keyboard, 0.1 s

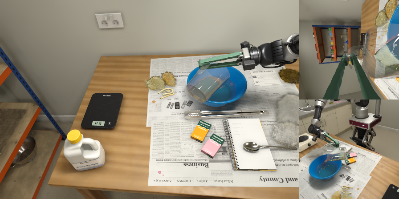R 143 531 635, -98 17 9, 19 97 18, 4. Camera 807, -8 74 67, 99 11 0

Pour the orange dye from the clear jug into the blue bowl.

> d4 r2 w4 k1 j2 x4
